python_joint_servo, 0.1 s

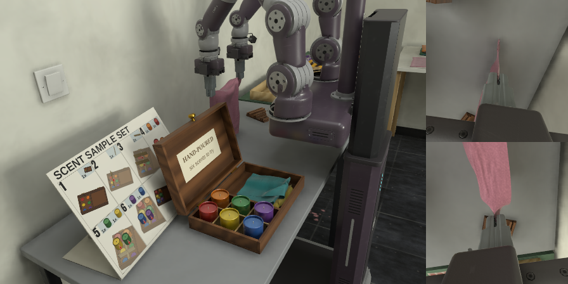R joints -10 2 27 107 1 43 -81, 386 -131 242, 1 2 -100, 100 -1 1, 2. L joints -15 5 23 108 -1 43 108, 384 102 243, 2 0 -100, 100 4 2, 2. Torso joints 733. Base. Camera -268 1119 650, 49 -75 -45, -85 -52 -6
right.servo_j([-0.166, 0.041, 0.470, 1.863, 0.023, 0.758, -1.416])
right.gripper.move(0.002)
left.servo_j([-0.267, 0.081, 0.409, 1.886, -0.011, 0.750, 1.882])
left.gripper.move(0.002)
torso.move(0.733)
base.move(0.000, 0.000, 0.000)

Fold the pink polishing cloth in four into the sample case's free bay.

right.servo_j([-0.158, -0.082, 0.462, 1.968, 0.024, 0.786, -1.431])
left.servo_j([-0.301, -0.018, 0.397, 1.965, -0.006, 0.795, 1.877])
left.gripper.move(0.003)
